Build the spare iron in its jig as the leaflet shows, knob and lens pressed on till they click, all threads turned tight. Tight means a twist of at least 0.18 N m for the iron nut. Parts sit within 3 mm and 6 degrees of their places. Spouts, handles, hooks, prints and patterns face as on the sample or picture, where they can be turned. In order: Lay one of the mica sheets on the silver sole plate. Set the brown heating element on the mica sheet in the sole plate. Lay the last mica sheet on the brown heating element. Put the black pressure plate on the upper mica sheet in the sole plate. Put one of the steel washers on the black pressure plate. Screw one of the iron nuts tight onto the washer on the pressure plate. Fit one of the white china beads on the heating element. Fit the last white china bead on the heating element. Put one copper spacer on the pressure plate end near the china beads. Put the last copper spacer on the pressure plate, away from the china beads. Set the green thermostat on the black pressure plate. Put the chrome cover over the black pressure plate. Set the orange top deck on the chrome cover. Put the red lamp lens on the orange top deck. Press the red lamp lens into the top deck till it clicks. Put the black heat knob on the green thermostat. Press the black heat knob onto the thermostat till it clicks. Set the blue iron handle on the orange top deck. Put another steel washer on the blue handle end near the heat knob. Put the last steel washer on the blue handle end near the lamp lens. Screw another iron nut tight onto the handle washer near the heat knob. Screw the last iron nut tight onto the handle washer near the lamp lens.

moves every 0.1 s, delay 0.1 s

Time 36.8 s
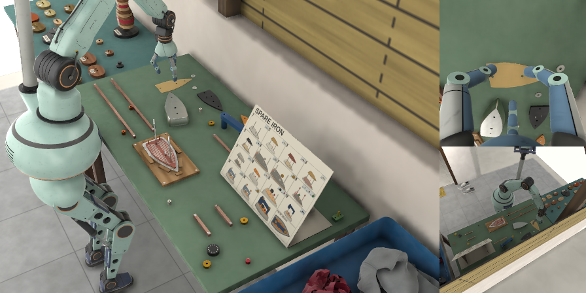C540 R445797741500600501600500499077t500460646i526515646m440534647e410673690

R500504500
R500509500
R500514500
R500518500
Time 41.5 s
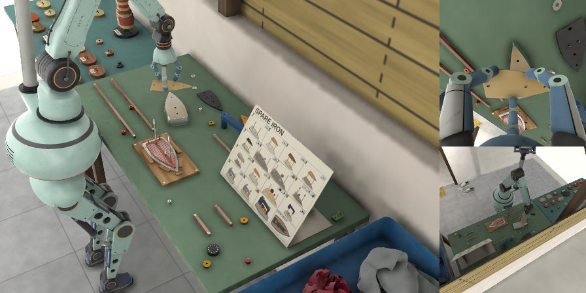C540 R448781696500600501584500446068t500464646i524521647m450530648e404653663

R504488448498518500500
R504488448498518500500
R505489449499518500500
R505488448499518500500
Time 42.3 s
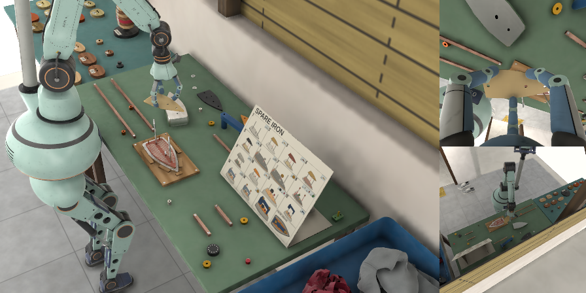C540 R451771650500600499543499410068t500464646i524521647m450530648e394644644

R505491450499517500500
R505493451498517500500
R505497453498516500500
R504502457499515500500
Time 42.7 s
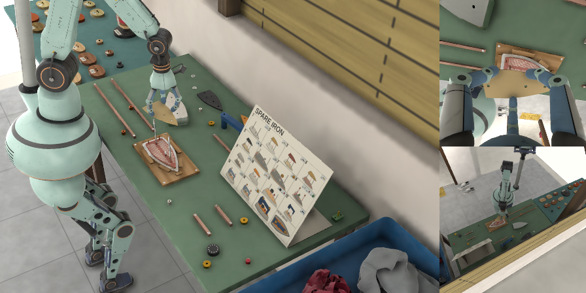C540 R453767626500600499516499401068t500464646i524521647m450530648e393643638

R503508469499511500500
R502511484499505500500
R501508494499502500500
hold
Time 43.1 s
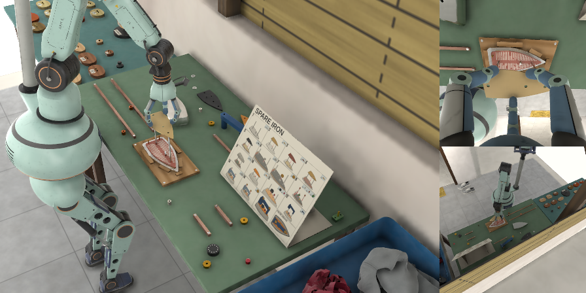C540 R454770617499600499505499400068t500464646i524521647m450530648e396645635

hold
hold
R501503500499499500500
R502507500
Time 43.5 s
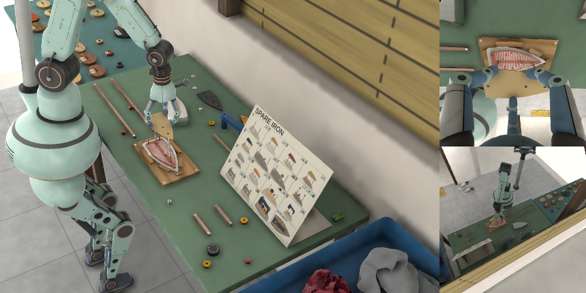C540 R453771617499600498505498400068t500464646i524521647m450530648e397645635

R501507500499500500500
R500505500
R500504500
R500504500
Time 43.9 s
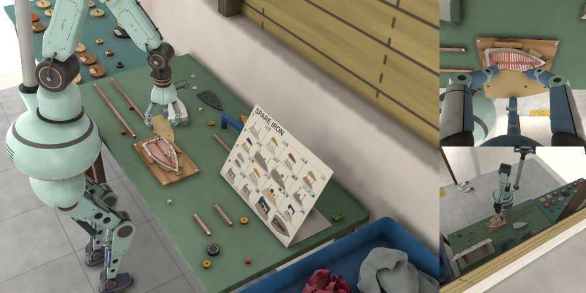C540 R454773617499600497505497400068t500464646i524521647m450530648e399646635

R500503500
hold
hold
hold
R500504500
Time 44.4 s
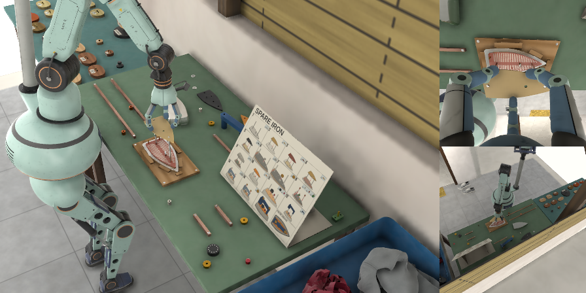C540 R454774617499600497505497400068t500464646i524521647m450530648e400646635

R500510500
R500519500
R500526500
R500530500
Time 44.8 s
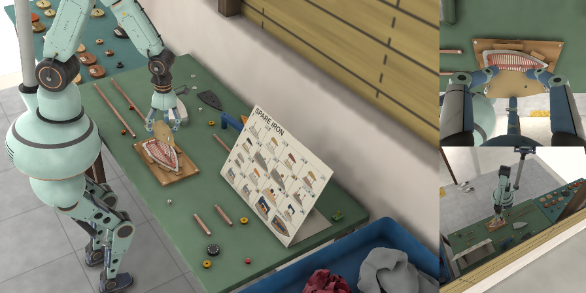C540 R454780617499600497505497400068t500464646i524521647m450530648e404648634

R500530500
R500530500
R500528500
R500524500
